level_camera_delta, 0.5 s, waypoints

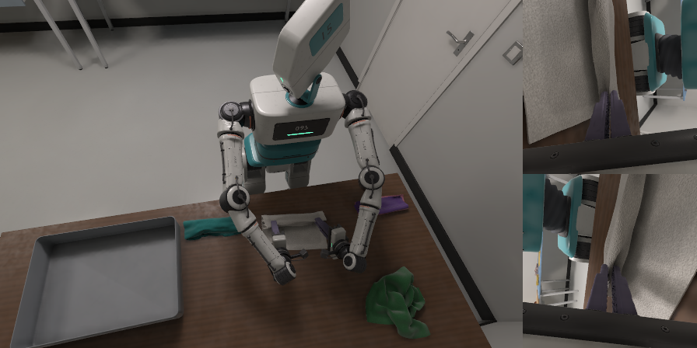R 121 1049 373, -6 53 84, 11 84 -52, 8. L 315 1050 394, -26 56 78, -12 -82 55, 4. Base. Camera 1888, 5 86 51, 100 -6 0

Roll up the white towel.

R500494499493500499516 L501494498494500499517 B500500500
